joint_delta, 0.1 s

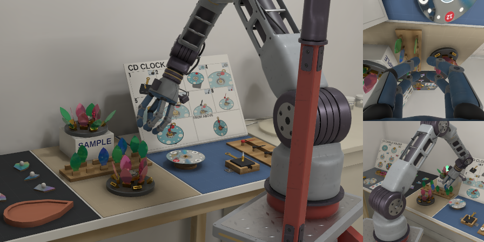R joints 27 43 94 37 55 144, 831 -149 953, 14 49 -86, -96 27 0, 12, tips 18 -14 147, 18 14 146, -18 14 146, -18 -15 147. Torso joints 459. Base. Camera -247 1167 1516, 56 -77 -30, -80 -60 4

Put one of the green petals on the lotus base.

R496536465499490538501i500500500m500500500r500500500 B500500500
